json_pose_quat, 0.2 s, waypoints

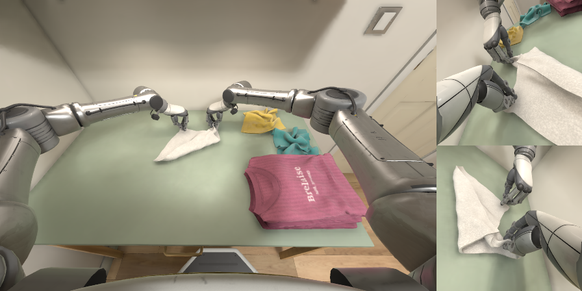R 742 18 793, 1 2 -100, 29 96 2, 0, tips 18 50 133, 26 67 135, 6 62 136, -11 59 132. L 720 184 793, 2 -2 -100, -46 89 -3, 0, tips 19 -51 132, 27 -55 136, 6 -45 131, -11 -52 131. Base. Head 0 49. Camera 136 1 1328, 65 0 -76, 0 -100 0
{"right": {"position": [0.742, 0.018, 0.793], "rotation": [0.003, 0.149, 0.989, 0.009], "gripper": 0.000, "thumb": [0.018, 0.050, 0.133], "index": [0.026, 0.067, 0.135], "middle": [0.006, 0.062, 0.136], "ring": [-0.011, 0.059, 0.132]}, "left": {"position": [0.720, 0.184, 0.793], "rotation": [0.005, -0.239, 0.971, -0.012], "gripper": 0.000, "thumb": [0.019, -0.051, 0.132], "index": [0.027, -0.055, 0.136], "middle": [0.006, -0.045, 0.131], "ring": [-0.011, -0.052, 0.131]}, "base": [0.000, 0.000, 0.000], "head": [0.000, 0.851]}

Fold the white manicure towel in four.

{"right": {"position": [0.738, 0.015, 0.813], "rotation": [0.022, 0.193, 0.981, 0.014], "thumb": [0.022, 0.081, 0.116], "index": [0.023, 0.050, 0.129], "middle": [0.006, 0.051, 0.131], "ring": [-0.011, 0.060, 0.132]}, "left": {"position": [0.719, 0.189, 0.813], "rotation": [0.022, -0.268, 0.963, -0.018], "thumb": [0.021, -0.076, 0.118], "index": [0.019, -0.034, 0.126], "middle": [0.006, -0.043, 0.130]}, "head": [-0.003, 0.851]}
